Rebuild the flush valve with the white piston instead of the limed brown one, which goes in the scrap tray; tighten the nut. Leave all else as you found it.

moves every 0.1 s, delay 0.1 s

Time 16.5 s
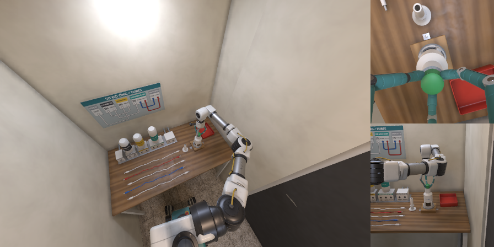C552 R530746409500600500519500598028t500480697i517510698m482511699e585673338

R500497499500445500500t500517495i477487491m524486491
R500497499500465500500t500499500i499500500m499500500
R500497499500498500500i500501500
R500498499500531500500t500499500i501501500m499501500
R500498499500555500500t500499500i501501500m499501500
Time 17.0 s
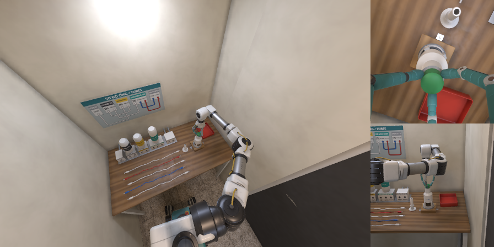C552 R531746410500600500484500599033t500477698i520511699m480512699e585672339

R499499499500565500500t500498500i501501500m497501500
R499499499500568500500t500493500i505504500m494503500
R499499498500569500500t500491501i506504500
R499498498500569500500t500494501
R499498498500569500500t500499501
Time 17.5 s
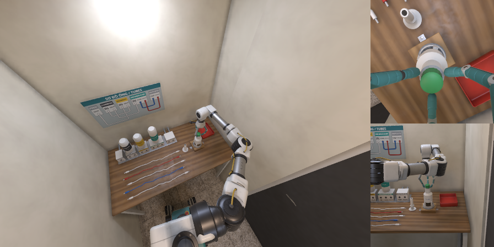C552 R531746410500600500575500566049t500468699i526515699m474515699e585674339

R499499498500569500500m499501500
R499499498500570500500
R499499499500570500500
R499498499500569500500
R499499498500569500500
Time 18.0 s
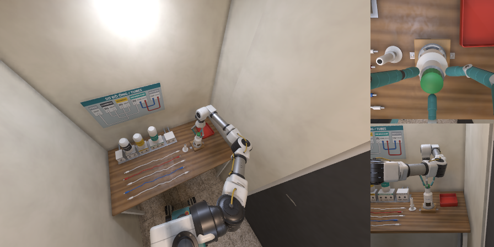C552 R531746410500600500598500478049t500470699i527516699m473515699e584675339

R499498498500569500500
R499498498500569500500
R499498498500569500500
R499498499500569500500
R499499499500569500500e497510499
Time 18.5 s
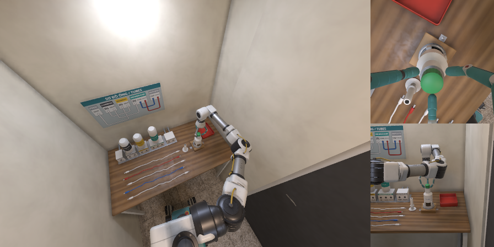C552 R531746410499600500520500402049t500470699i527516699m473516699e584677338

R499499499500569499500
R499499498499570500500
R499498498500570500500
R500499498500570500500
R500499498500569499500
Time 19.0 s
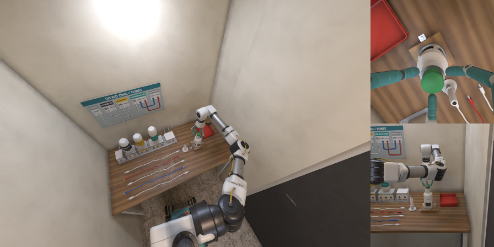C552 R530746410500600500425500434049t500470699i527516699m473516699e583681338

R499498499500569500500
R499498499500556500500t500505500i496497500m505497500
R499498498500536500500t500511500i491494500m509494500
R499499498500517500500t500505499i493496499m507496499
R499499498t500518494i476487492m523487492
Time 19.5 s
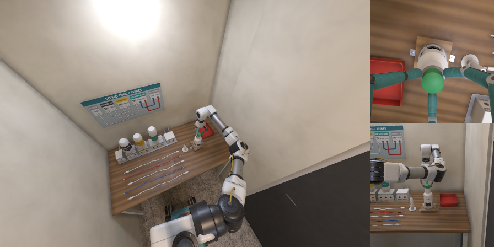C552 R531746410500600500400500499035t500477699i521512699m479512699e583682338

Rt500504499i495498499m505497499
Rt500519495i477487492m524486492
Rt500532488i461478481m539477481
Rt500529489i465480484m536479483
R499498499500485500500m535479483
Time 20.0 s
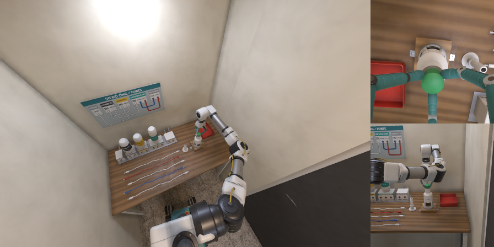C552 R531746410500600500400500502029t500480698i519510698m482511699e583682337

R499498498500463500500t500527490m534478483
R499498499500443500500m535479483
R499498499500434500500
R499498499500431500500
R499498498501431500500
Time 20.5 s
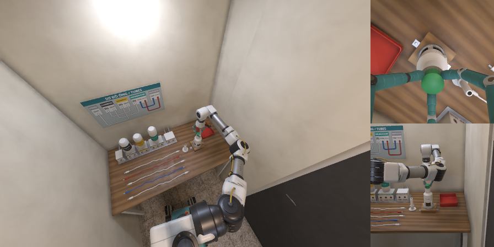C552 R531746410500600499427499432029t500480698i517511698m481510699e583680338

R499498498501431500500
R499498498501431500500i467478484m537481483
R499498498500430500500
R499498498500430499500
R499498498501431500500
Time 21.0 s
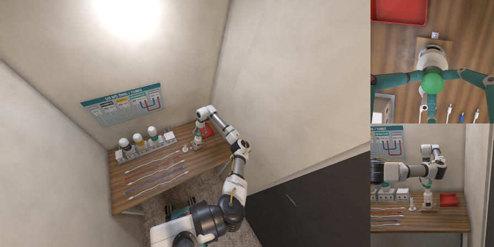C552 R531746410500600499522500403029t500480698i517511698m481510699e584678338

R499498498501431500500t500531488i463475480m541478479
R500498498500431500500t500533487i460474478m543477477
R499498498500430500500t500535486i458473477m546476476
R500498498500430500500t500539483i454471473m550473471
R500498498501430500500
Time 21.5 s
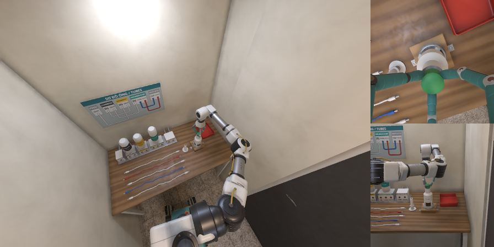C552 R530746410500600499596500471028t500480698i518510698m482510698e584676338

R500497498501431500500t500531488i462476480m541478479
R500497498500431500500
R500498499500431500500t500534486i458473477m545475476
R500498499500431500500t500538484i453471473m549473472
R500498499500431500500
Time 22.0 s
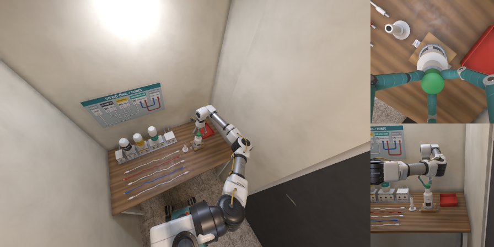C552 R531745410500600500573500568028t500480698i518510698m482510698e585674339

R500498499500430500500i454471473
R500497499500430500500
R500497499500431500500t500536485i456472475m547474474
R500498499500444500500t500518494i477486491m524487491
R500498499500464500500t500499500i499500500m500500501
